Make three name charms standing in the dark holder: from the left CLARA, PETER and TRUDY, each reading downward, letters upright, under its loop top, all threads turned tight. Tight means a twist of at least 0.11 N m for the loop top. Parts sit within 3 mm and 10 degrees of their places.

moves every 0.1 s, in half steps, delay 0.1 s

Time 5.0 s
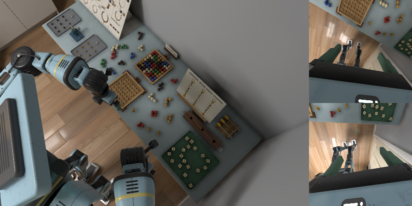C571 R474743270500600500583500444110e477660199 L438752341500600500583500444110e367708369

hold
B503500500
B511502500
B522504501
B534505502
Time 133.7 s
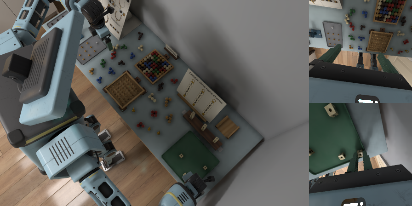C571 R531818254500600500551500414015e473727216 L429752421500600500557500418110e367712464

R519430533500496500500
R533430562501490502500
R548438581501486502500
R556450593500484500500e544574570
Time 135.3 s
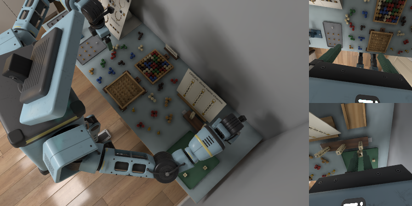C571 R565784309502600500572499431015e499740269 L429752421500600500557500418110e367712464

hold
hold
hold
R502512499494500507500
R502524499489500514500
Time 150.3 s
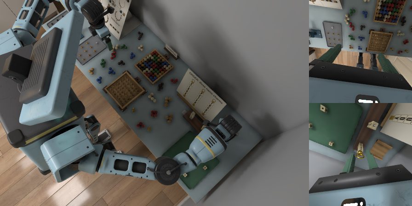C571 R565789309501600500484500599033e500732265 L429752421500600500557500418110e367712464

R500500500500432500500
R500500500500476500467
hold
hold
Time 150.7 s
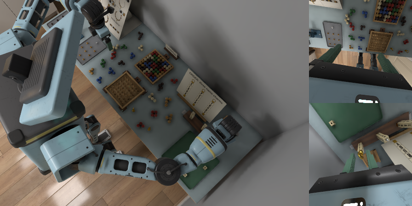C571 R565789309501600500454500589019e500732265 L429752421500600500557500418110e367712464

hold
hold
hold
R500500500500506500500
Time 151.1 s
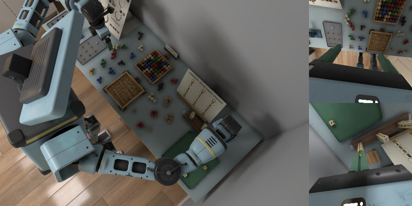C571 R565789309501600500455500589003e500732265 L429752421500600500557500418110e367712464

R500502500500542500500
R500502500500586500500
R499502503500608500500
R499502503500616500500e499500503
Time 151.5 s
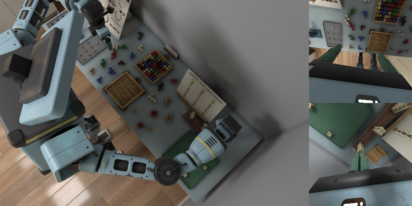C571 R565789309501600500508500600003e500733265 L429752421500600500557500418110e367712464

R501502502500616500500
R500502500500616500500
R500502500500616500500
R500502500500618500500
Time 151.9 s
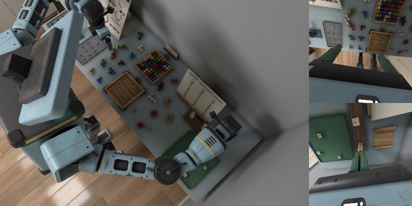C571 R565789309501600500583499556003e500734266 L429752421500600500557500418110e367712464

R501502502500616500500
R501502502500618500500e500500500
R500502500502616499500
R500502500502616499500
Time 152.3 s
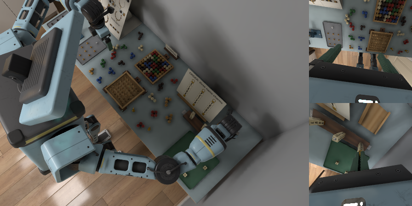C571 R565789309501600500592499460003e500735266 L429752421500600500557500418110e367712464

R500502500500616500500
R500502500500618500500
R502502499500616500500
R502502499502616499500e499502503
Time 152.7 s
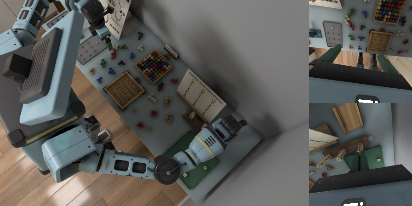C571 R565789309501600500537499407003e500737267 L429752421500600500557500418110e367712464

R500502500502618499500
R499502498500618500500
R499502498500616500500
R499502498500616500500
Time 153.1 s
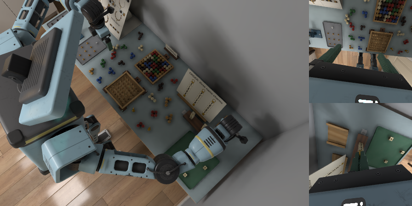C571 R565789309501600500451500413003e499738267 L429752421500600500557500418110e367712464

R500502500500616500500
R500502500500616500500e500504500
R499502498500618500500
R499502498500616500500
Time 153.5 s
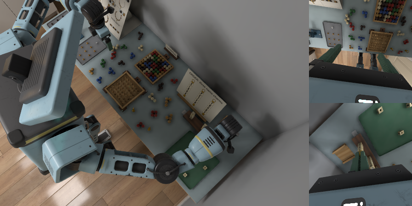C571 R565789309501600500400501495003e499739268 L429752421500600500557500418110e367712464

R498502501500616500500
R498504501500614500500
R497504499500576500500
R499504498500530500500
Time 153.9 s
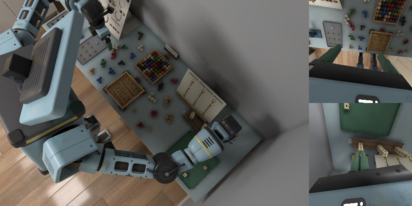C571 R565789309501600501418501557003e498742268 L429752421500600500557500418110e367712464

hold
R500504500
R500504500498498501530
hold
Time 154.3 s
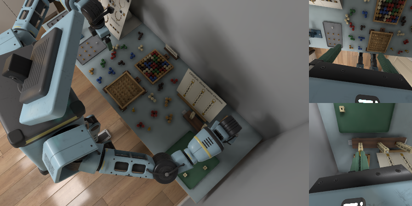C571 R565789309501600500419501559003e498742268 L429752421500600500557500418110e367712464

hold
R500498500500500500500
hold
hold
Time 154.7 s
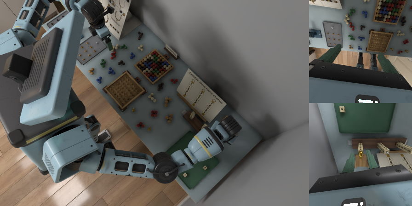C571 R565789309501600500419501559033e498742268 L429752421500600500557500418110e367712464

R500500500500496500500
R500500500500460500500e501490497
R502500499500412500500
R502500499500388500500
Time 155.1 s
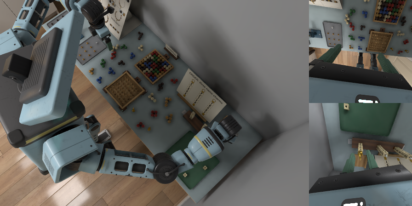C571 R565789309501600500404501529033e498740268 L429752421500600500557500418110e367712464

R500502500501386502500
R503498501501384502500
R503500501500384500500e505488496
R501502502500382500500
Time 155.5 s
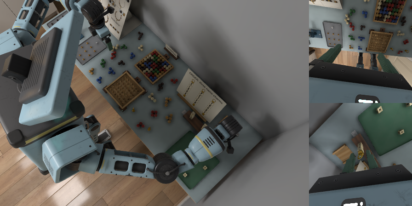C571 R565789309501600500417501445033e499739268 L429752421500600500557500418110e367712464

R500498500500382500500
R501498502501384502500
R501500502501384502500
R499500503500384500500
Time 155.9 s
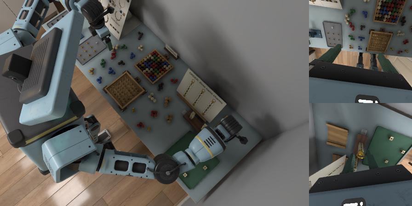C571 R565789309500600500492500400033e499737267 L429752421500600500557500418110e367712464

R498500501500384500500e502488495
R500500500500384500500
R500500500500384500500
R498500501500384500500
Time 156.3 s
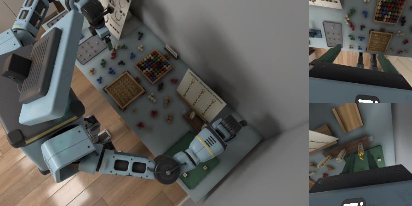C571 R565789310501600500580499440033e500736266 L429752421500600500557500418110e367712464

R500498500500382500500
R500500500500384500500
R498502501500384500500
R497500499498384501500e503490497
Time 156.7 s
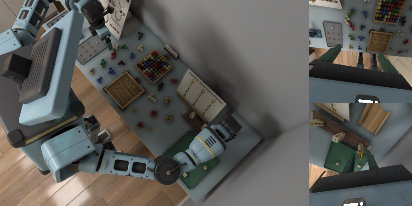C571 R565789309501600500597499524033e500735266 L429752421500600500557500418110e367712464

R499500498498384501500
R500500500500384500500
R499500498500382500500
R499498498500382500500
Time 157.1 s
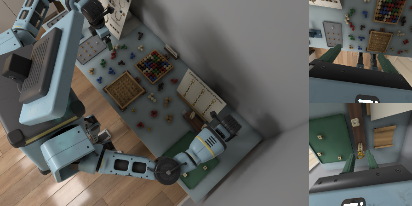C571 R565789309501600500542500591033e500734265 L429752421500600500557500418110e367712464

R501500497500384500500
R502500499500386500500e502490499
R500500500501388502500
R500498500500424500500
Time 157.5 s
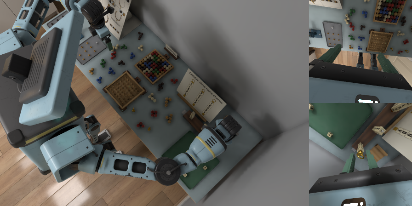C571 R565789309501600500468500595033e500732265 L429752421500600500557500418110e367712464

R500502500500468500467
hold
hold
hold
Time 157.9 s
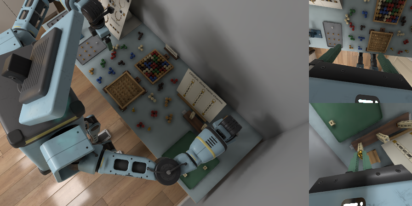C571 R565789309501600500455500589004e500732265 L429752421500600500557500418110e367712464

hold
R500500500500534500500
R498500501500580500500
R499500503500606500500
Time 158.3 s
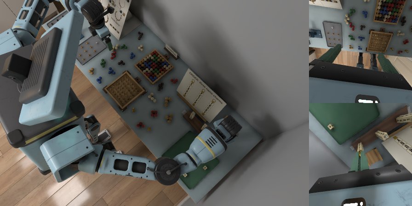C571 R565789309501600500483500598003e500733265 L429752421500600500557500418110e367712464

R501500502500614500500
R500500500500616500500e501500502
R500500500500616500500
R500500500500618500500
